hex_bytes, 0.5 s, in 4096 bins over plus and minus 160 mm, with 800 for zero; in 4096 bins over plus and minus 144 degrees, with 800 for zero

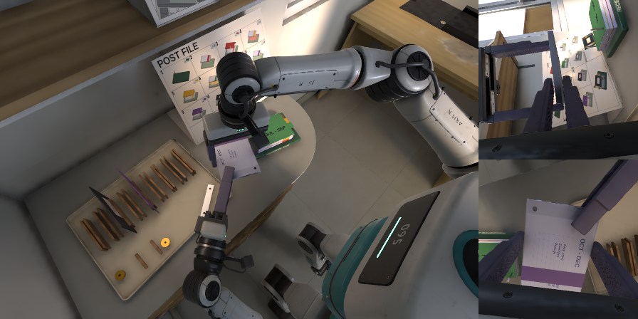R 11 509 269, 1 100 0, -95 1 -33, 103. L -3 518 222, 19 0 98, 0 100 0, 15. Camera 1507, 4 89 45, 100 -5 0

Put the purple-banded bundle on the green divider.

7F67F48038008008073E080680172B800800800D66
